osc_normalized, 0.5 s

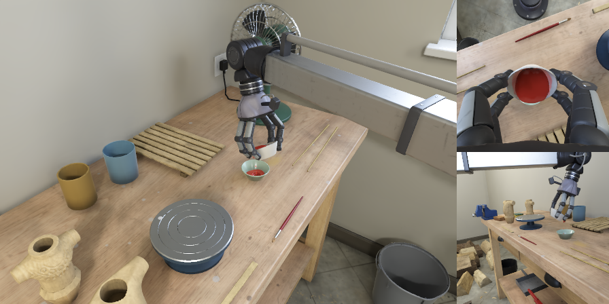R 898 431 989, -35 -15 -92, -43 90 2, 53, tips 19 -37 146, 18 33 146, -18 34 146, -18 -36 146. Camera 223 650 1463, 81 -15 -56, -18 -98 1

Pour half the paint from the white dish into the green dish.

[0.000, 0.000, 0.000, 0.000, 0.000, 0.000, 0.39, 0.000, 0.000, 0.000, 0.000, 0.000, 0.000, 0.000, 0.000, 0.000, 0.000, 0.000, 0.000]
